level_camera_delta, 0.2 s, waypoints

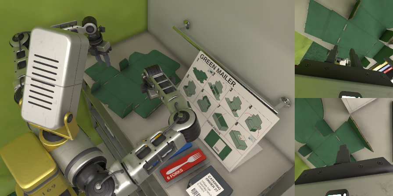R 8 944 778, -6 95 29, 36 29 -89, 0. L -208 907 943, 18 98 -8, 87 -20 -46, 38. Base. Camera 1036, 0 78 63, 100 0 0

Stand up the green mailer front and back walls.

R492501496502497491538 L506502507499503503500 B500500500
